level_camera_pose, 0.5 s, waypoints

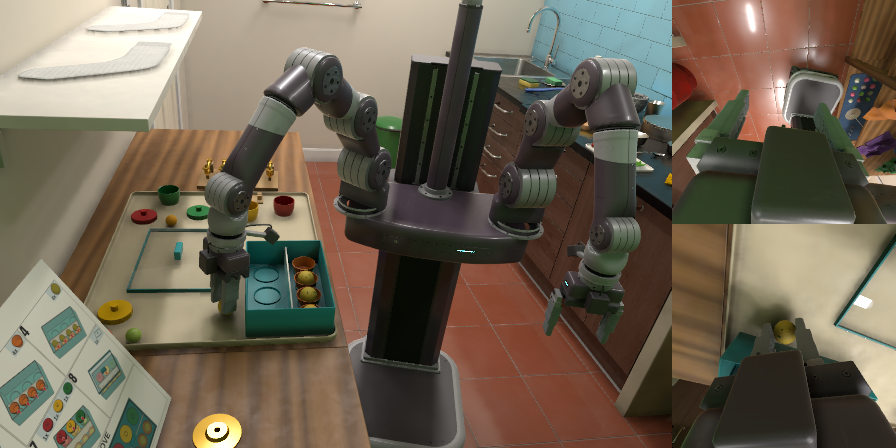R -167 641 789, -6 100 -7, -62 2 79, 32. L 525 655 779, 0 100 0, -99 0 13, 94. Base. Camera 681, 4 50 87, 100 -8 0
R458660447494600493438502579032 L631664445500600500401500513094 B500500500

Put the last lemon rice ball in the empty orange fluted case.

R465640454495600492431502572031
